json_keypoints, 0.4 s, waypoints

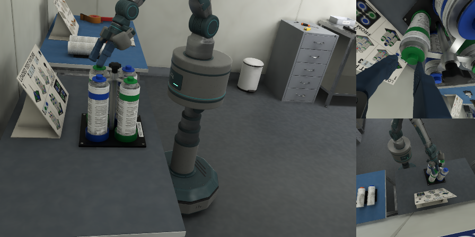R 660 203 1064, 49 17 -86, -30 95 2, 42. Base. Camera 1080 1515 1584, -48 -74 -48, -87 47 15
{"arm": {"points": [601.0, 182.6, 1166.6, 669.0, 173.5, 1063.3, 650.2, 232.5, 1064.3]}, "base": [0.0, 0.0, 0.000]}

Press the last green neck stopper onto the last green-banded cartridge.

{"arm": {"points": [600.3, 185.5, 1178.5, 668.0, 176.2, 1075.1, 649.3, 235.2, 1076.1]}, "base": [0.0, -0.1, 0.000]}
